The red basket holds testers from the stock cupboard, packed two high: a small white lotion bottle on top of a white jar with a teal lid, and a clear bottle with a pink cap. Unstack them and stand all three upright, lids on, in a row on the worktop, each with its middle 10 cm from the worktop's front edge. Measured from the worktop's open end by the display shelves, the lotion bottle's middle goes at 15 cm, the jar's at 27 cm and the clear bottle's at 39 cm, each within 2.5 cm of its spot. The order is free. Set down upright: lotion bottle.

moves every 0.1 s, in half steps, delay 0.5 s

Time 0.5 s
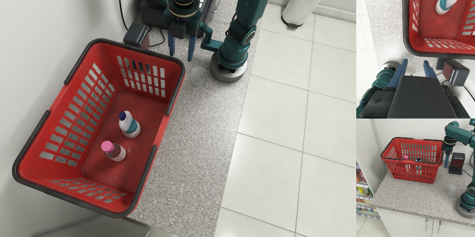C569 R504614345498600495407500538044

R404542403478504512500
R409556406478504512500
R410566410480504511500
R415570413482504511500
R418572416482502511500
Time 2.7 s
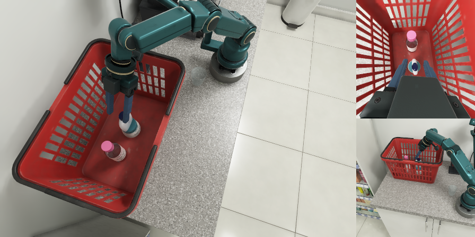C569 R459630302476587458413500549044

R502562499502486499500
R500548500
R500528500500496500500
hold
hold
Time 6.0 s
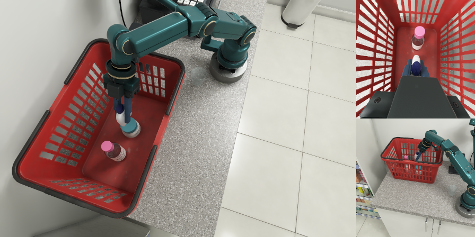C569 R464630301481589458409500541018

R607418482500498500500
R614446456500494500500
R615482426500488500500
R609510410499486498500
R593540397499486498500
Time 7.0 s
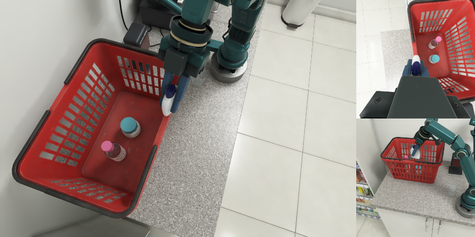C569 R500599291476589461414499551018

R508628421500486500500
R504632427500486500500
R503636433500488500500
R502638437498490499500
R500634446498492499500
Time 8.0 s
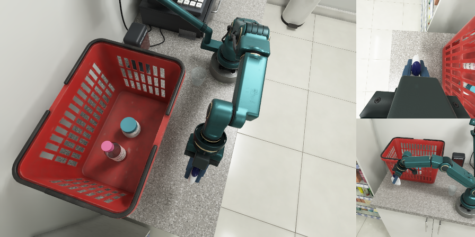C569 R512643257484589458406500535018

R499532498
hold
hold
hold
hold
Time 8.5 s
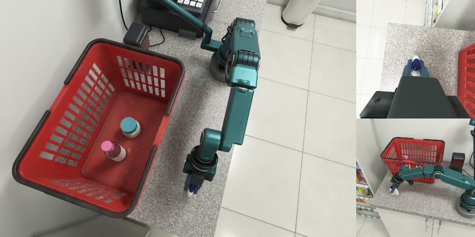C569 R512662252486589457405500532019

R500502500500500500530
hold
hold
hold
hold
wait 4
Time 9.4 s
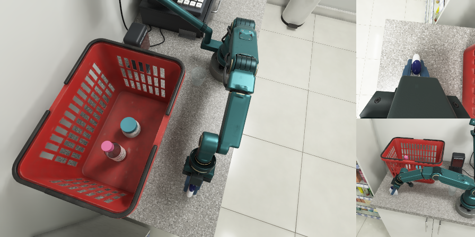C569 R512666251486589457405500532018

hold
hold
hold
R502478506
R504454514
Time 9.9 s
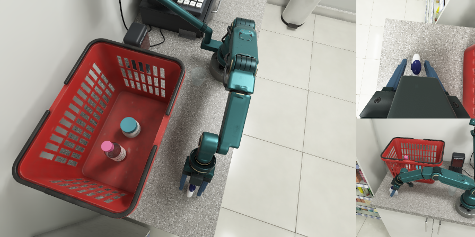C569 R512666251486589457405500532048

R506420521498502501500
R505396528
R504376532496504501500
R500364533494506502532
R497358536493508504500
R491354536491510504500
R483356539491512504500
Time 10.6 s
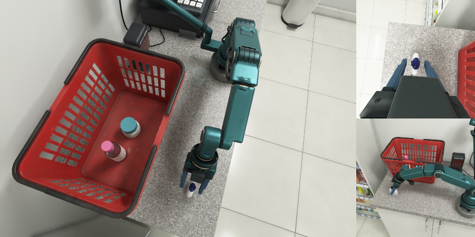C569 R512658254485589457405500532048

R472358543489514505500
R457366550489516505500
R441378559489518505500
R421398568491520504500
R404420577493522504500
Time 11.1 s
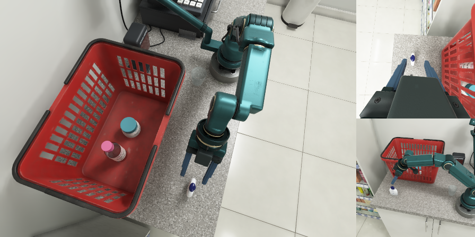C569 R512628261481586453407500537048

R389452583497522503500
R382480585500522500500
R382514585504522499500
R385542582509520496500
R396572577513518493500
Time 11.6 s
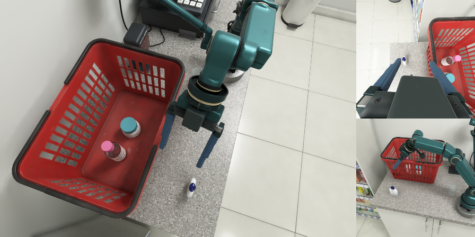C569 R501606271473582450412500547080

R409594569516516490500
R424614563519514487500
R438626556521512484500
R453634550521508484500
R464634543519506485500
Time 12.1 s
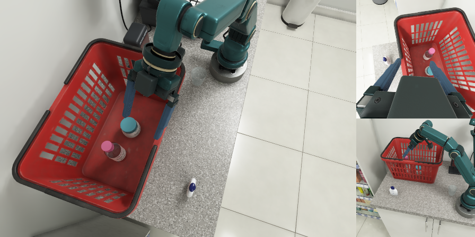C569 R477608289468584456420500560080

R473626538517506485500
R478610533515504488500
R484590525512504491500
R489568520511502493500
R493544512
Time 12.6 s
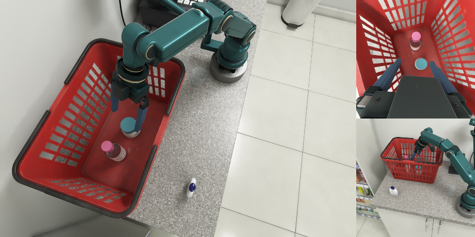C569 R465629299473591468424500565080

R496522507503500497500
hold
hold
hold
hold
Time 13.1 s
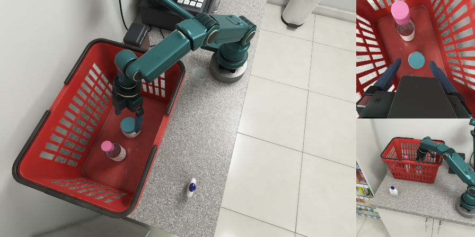C569 R461649305480595478426500567080

R499516498
R497532497
R497552495
R495564495
R495566495
R495562495
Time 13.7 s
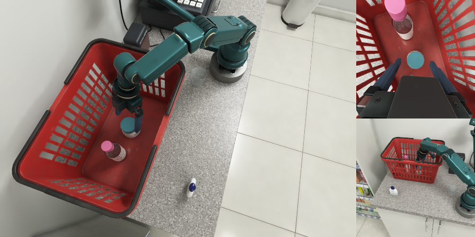C569 R461651305480596478426500567080

R495552497
R497540497
hold
R499512498
hold
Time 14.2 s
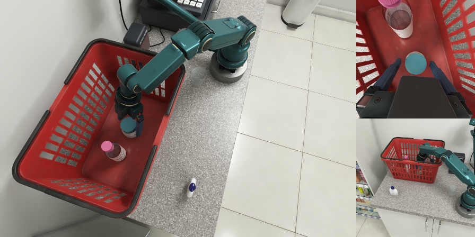C569 R460662304480596478426500567080

R500502500500500500493
hold
hold
hold
R500500500500500500488
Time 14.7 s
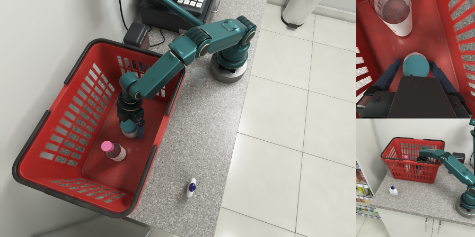C569 R460667304480596478426500567080

hold
R500498500
R500484500
R500470500
R500458500
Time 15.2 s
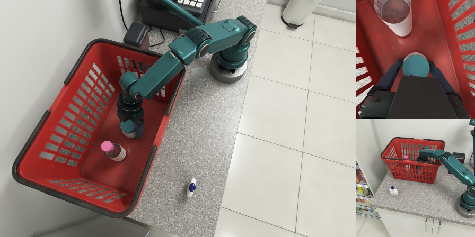C569 R460668304480596478426500567063

R500456500
R500466500
hold
hold
hold
hold
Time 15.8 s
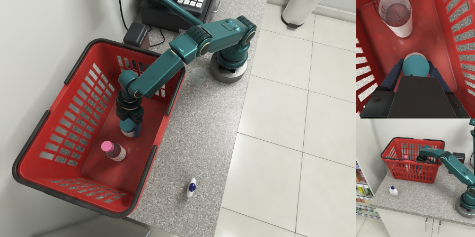C569 R460663304480596478426500567063

R502478501500502500495
R505454505
R513422509
R522398515500502500500
R532380520500504500500
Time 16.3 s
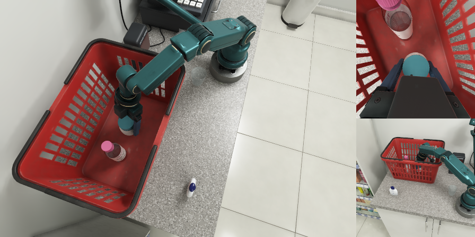C569 R460660304480596478426500567063

R542370526500506500500
R549368530
R556368533500504500500
R564370533500504500500
R570374531500504500500
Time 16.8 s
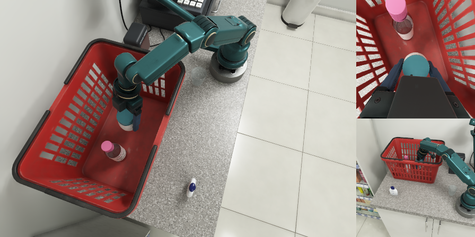C569 R462645306480596479427500568063

R581380524499504498500
R591388517
R606404501
R618424484
R625454463
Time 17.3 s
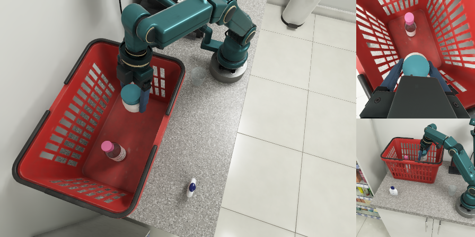C569 R474619312479595479429500571063

R626484446500498500500
R619520434500496500500
R609550426
R590582427499494498500
R571604430
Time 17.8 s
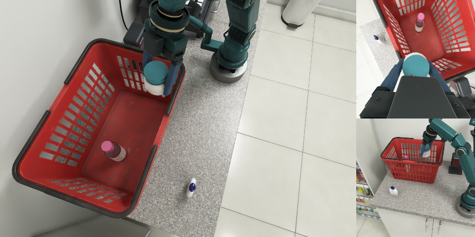C569 R494601311479596479430500572063

R554622436499496498500
R539632442499496498500
R529638447
R521642453
R516644459500496500500
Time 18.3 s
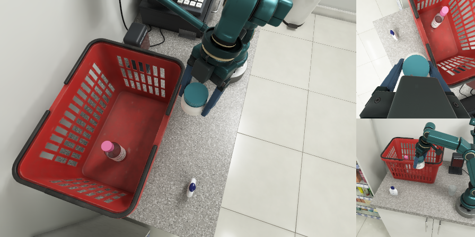C569 R514611298479596479429499570063

R513644463
R510638468
R510628475
R506612482
R505594488
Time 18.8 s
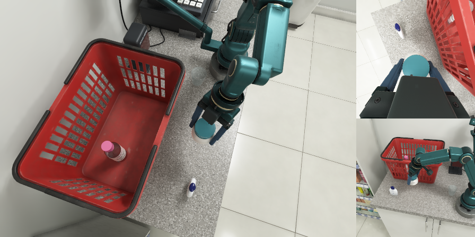C569 R519634288480596479428500569063

R502572493
R501552498
R502532499499498498500
hold
hold
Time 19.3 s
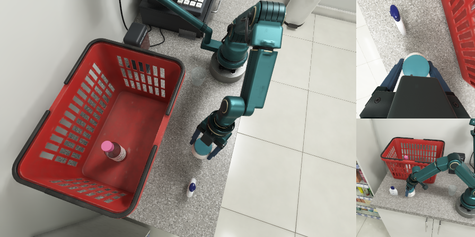C569 R521660283480596479427499568063

R500502500500500500500
hold
hold
hold
R500502500500500500517
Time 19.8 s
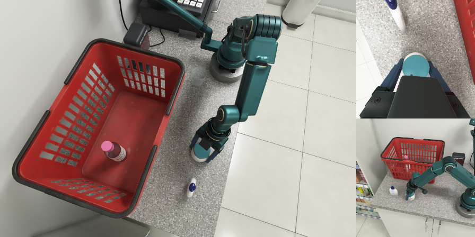C569 R521669282480596478426500567063

hold
hold
hold
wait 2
R501480504
R503456505
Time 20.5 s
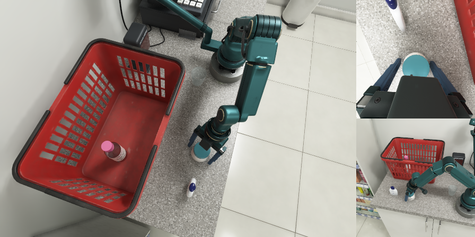C569 R521669282480596479426500568080

R506424507498500501500
R506400507497498503500
R501380504493496506500
R496368499492494508494
R486362495488492511500
R479358491485490512500
R470358489481488515500
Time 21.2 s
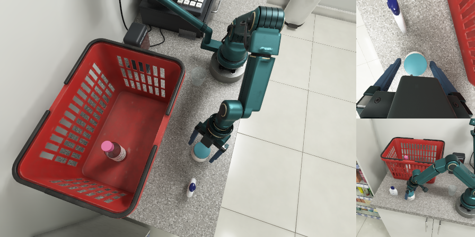C569 R522659283480595478426500567080

R462360489479488516500
R448364491478488518500
R434370494478490518500
R415384498476490519500
R398402504476492519500
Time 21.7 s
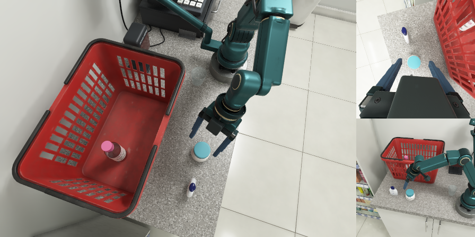C569 R519632282475591468422500563074

R378430509477492516500
R367456514479494516500
R362488518481496513500
R360512518483496513500
R366538518487498512500
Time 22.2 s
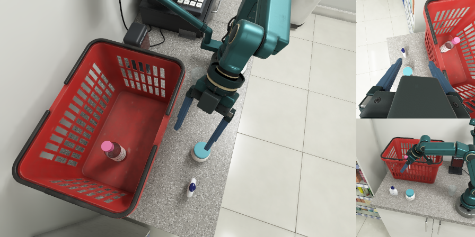C569 R508609281468583454418500557074

R374558516488498509500
R388578515490498509500
R400588512491496506500
R416588510493496506500
R432580508495498505500
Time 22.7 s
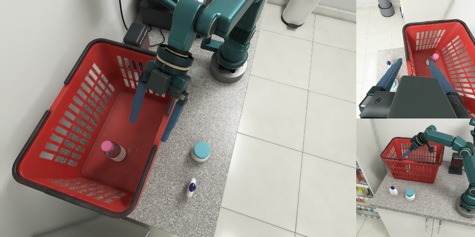C569 R480605284463572441415501553074

R448568505495498503500
R462552504
R476534502
hold
hold
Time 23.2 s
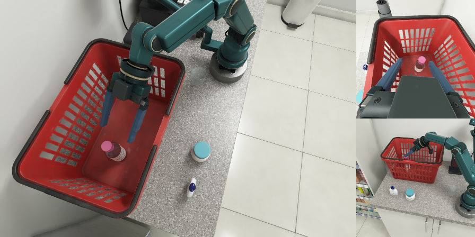C569 R460621286462567436414500551074

hold
hold
R497516495
R493534487
R488556476
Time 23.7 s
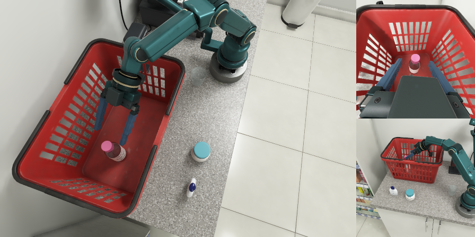C569 R455627287462566435414501551074

R484572471
R483582467
R483586467
R484578471
R485568475
R489554482
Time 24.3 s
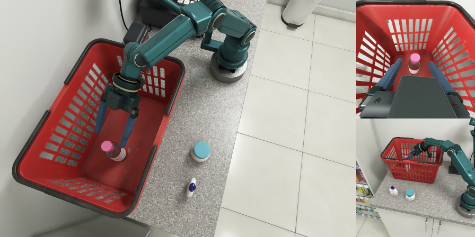C569 R454633284462566435414500551074

R492540486
R496526491
hold
hold
R500500500501500502483
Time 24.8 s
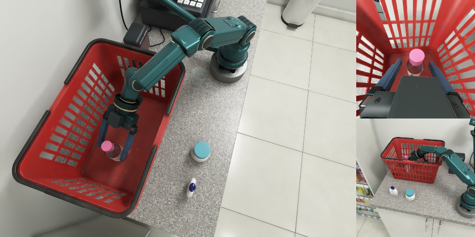C569 R451649278462566435414501551074

R500500500
hold
R500500500500500500500
hold
R498500501500500500488
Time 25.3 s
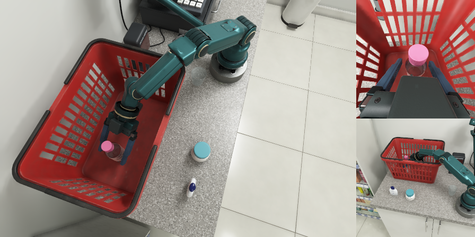C569 R450653277462566435414500551074

hold
hold
hold
R500492500
R500478500
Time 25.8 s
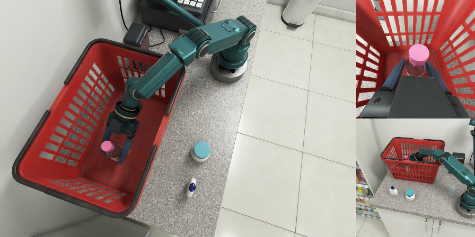C569 R450653277462566435414500551046

R500462500
R500454500
R500460500
R500474500
R500486500
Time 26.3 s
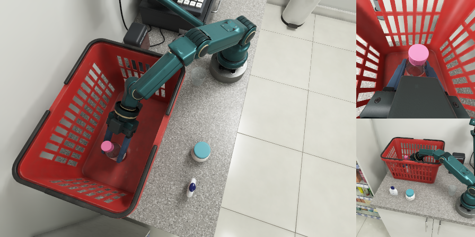C569 R450653277462566435414500551047

hold
hold
hold
R502478501500502500495
R507454502500504500500
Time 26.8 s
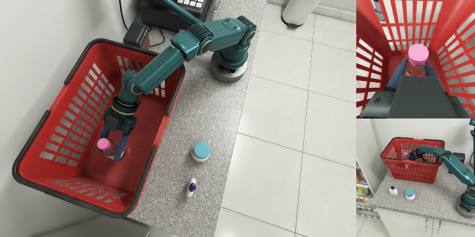C569 R450646277462566435414500551047

R516422506500508500500
R524398512500512500500
R536378518500516500500
R543368522500518500500
R550366526500522500500
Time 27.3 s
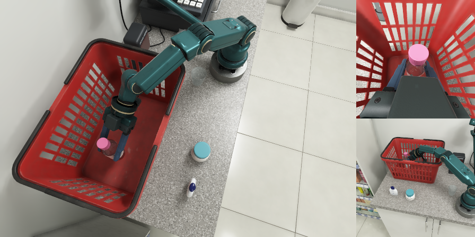C569 R450643277461566435414500551046

R557366527498524501500
R563370529498526501500
R570374531498526499500
R579380533499528498500
R590390534500530500500
